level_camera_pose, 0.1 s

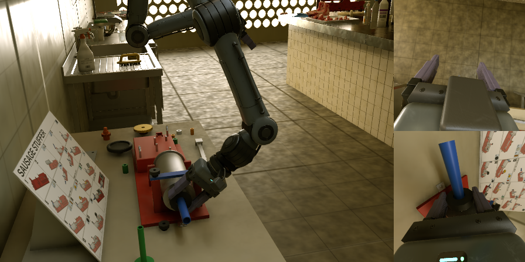R -62 568 936, -73 68 0, -67 -73 -13, 59. L 218 297 1790, 62 77 18, 17 10 -98, 94. Base. Camera 643, -1 37 93, 100 4 0
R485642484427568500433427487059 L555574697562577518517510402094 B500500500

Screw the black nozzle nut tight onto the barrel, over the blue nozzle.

R484643487424565502435425487045 L554574698562577518517510402094
